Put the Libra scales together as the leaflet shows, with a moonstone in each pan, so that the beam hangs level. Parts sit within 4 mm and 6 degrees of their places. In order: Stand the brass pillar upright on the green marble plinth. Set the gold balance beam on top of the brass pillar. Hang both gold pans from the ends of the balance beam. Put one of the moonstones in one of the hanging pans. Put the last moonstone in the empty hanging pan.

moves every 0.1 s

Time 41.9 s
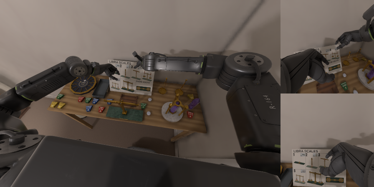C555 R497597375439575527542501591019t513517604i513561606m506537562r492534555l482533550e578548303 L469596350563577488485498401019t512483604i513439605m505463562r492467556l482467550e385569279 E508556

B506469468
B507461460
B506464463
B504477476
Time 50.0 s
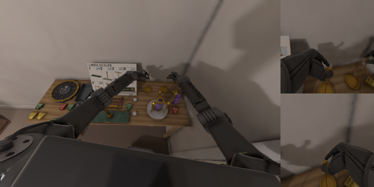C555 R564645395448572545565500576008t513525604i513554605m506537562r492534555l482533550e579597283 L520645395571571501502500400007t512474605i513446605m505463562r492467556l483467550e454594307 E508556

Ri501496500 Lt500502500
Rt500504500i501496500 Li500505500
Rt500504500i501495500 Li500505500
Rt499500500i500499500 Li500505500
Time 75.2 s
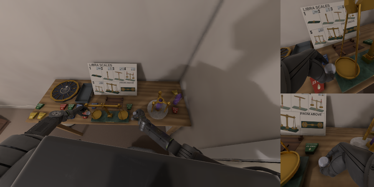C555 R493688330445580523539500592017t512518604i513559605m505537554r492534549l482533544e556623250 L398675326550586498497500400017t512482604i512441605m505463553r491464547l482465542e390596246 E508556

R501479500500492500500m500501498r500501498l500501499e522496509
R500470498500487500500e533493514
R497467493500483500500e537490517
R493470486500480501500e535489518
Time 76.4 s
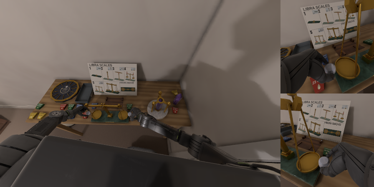C555 R483675323440580502502500600018t512518604i513559605m505538552r491535547l482535542e570617260 L398675326550586498497500400017t512482604i512441605m505463553r491464547l482465542e390596246 E508556

R500499499
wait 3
R494499500 L508499499501500500500
R487499500500501501500 L515498498
R480500500 L521499498
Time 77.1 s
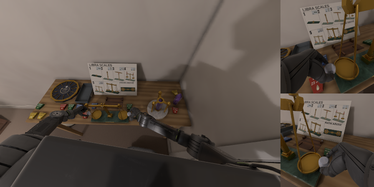C555 R481674324440580502503500600018t512518604i513559605m505538552r491535547l482535542e568618260 L399675326550586499497500400017t512482604i512441605m505463553r491464547l482465542e390596245 E508556

R477501500 L523499497
R476502500 L524501498
R478503500 L524502498
R481504499 L521503498
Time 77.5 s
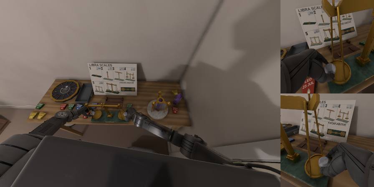C555 R474675324440580502503500600018t512518604i513559605m505538552r491535547l482535542e560619261 L407675326550587499497500400017t512482604i512441605m505463553r491464547l482465542e390595243 E508556

R485504499e482499504 L518504498
R488505499 L513505499
R492506499 L509506499e503504503
R496507499 L506506499e503504503
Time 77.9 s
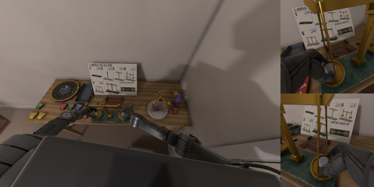C555 R469677324440580502503500600018t512518604i513559605m505538552r491535547l482535542e555619261 L412677326550586499497500400017t512482604i512441605m505463553r491464547l482465542e391597243 E508556

R498506499t501510498i501490498r500501500 L503505499t500489498i501510498e503504503
Rt500503500i500497500r500501500 L502503499t500496499i501503499e502503502
Rt500499500i500501500r500499500 Lt500501500i500499500
Rt500499500i500501500r500499500 Lt500501500i500499500
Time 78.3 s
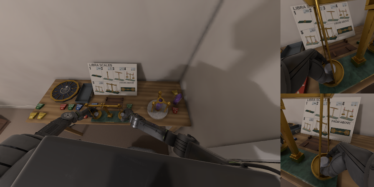C555 R468679324440580502503500600019t512517604i513560606m505538552r491536547l482535542e554619261 L412679326550586499497500400019t512483604i512439605m505463553r491464547l482465542e392597244 E508556

Rt500498500i500502500 Lt500502500i500499500
Ri500501500 Lt500502500i500499500
Li500499500
Ri500501500m500499502r500500501l500500501
Rm500499506r500499503l500499502 Li500499500m500501504r500501504l500501503
Rm500498506l501498505 Lm500502506r500501503
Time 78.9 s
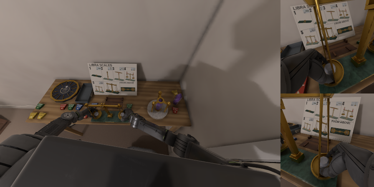C555 R468679324440580502503500600022t512515604i513562605m505537555r491535548l481535543e554619261 L412679326550586499497500400022t512485604i512438605m505463553r491464548l482465543e392597244 E508556

Rm500499506r500499506l500499503 Lm500501507r500502506l501502505
Rm500500504 Lm500500505r500500503l500500503
Rm500501503l500500501 Lt500499500m500499504r500500503l500500503
R504497499i500501500m500501502r500500502 L498497499r500500502
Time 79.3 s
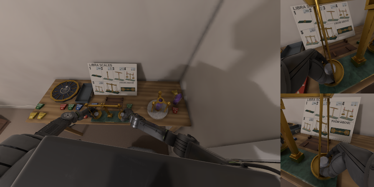C555 R468679324440580502503500600021t512515604i513563605m505536561r491534554l481533547e554619261 L412679326550586499497500400022t512485604i512437605m505464561r491465553l481466548e392597244 E508556

R510493499r500500502l501500501 L492493499
R517488499t500498500i500502500l501500501 L486489499t500501500i500499500l501500501
R523485498l500500501 L481486499500500501500r500500501
R531482495t500495500i500505500l500500501 L474483500t500506500i500495500
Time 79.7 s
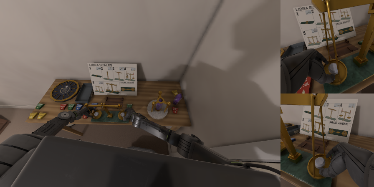C555 R473676324440580502503500600024t512514604i513564605m505537562r492534555l482533548e559619261 L408676326550586499497500400023t512485604i512436605m505463562r491466554l482466549e390596244 E508556

R540480491500502501500t501493500i500507500l500500501 L464480500i500494500l500501501
R543479478500505502500t501496500i500504500l500500501e546500477 L455476501500500499500i500496500r500501501
R539481461500510503500t500492500i500507500l500500501e539506457 L448472501500500497500t500508500i500493500
R532483447500514504500t500496500i500503500e529509440 L446470501500500496500t500504500i500496500
